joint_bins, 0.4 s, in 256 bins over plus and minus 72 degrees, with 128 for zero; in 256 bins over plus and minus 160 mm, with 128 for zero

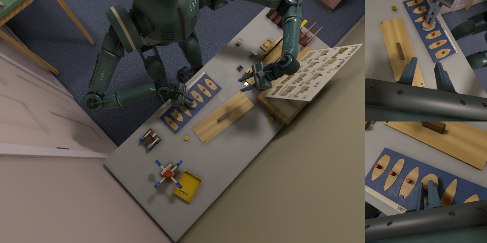R joints 47 55 -77 135 -143 54 31, 365 -79 787, 41 51 -76, 79 -62 1, 10. L joints 82 49 -77 92 -58 83 -69, 451 138 932, -24 -59 -77, -93 37 0, 38. Torso joints 308. Base. Camera 614 -261 1827, -17 9 -98, 50 87 -1

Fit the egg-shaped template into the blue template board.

126 127 127 127 125 127 128 0 128 128 128 128 128 128 128 87 128 128 128 128
